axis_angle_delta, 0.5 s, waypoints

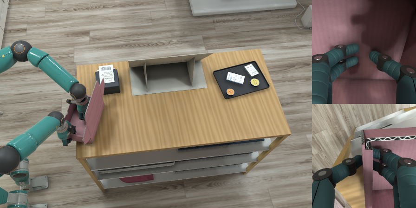R 481 66 849, 2 3 -100, 33 94 3, 4, tips 0 -8 141, 12 13 144, -12 13 145. L 570 193 837, -1 0 -100, 35 94 0, 17, tips 0 17 143, 12 -16 145, -12 -17 144. Base. Camera 804 -520 2203, 8 46 -88, 99 -16 1

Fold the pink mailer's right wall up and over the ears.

right position: 0.1 -0.1 -0.1; rotation: 0.97 -0.25 0.00 2.7; gripper: 0.0; thumb: 0.0 1.2 -0.5; index: 0.0 -1.6 -0.6; middle: 0.0 -1.6 -0.6
left position: 0.0 0.1 -1.1; rotation: 0.20 0.98 0.05 0.6; gripper: 2.3; thumb: 0.0 0.3 0.2; index: 0.0 -0.3 0.2; middle: 0.0 -0.2 0.1
base: 0.0 0.0 0.0
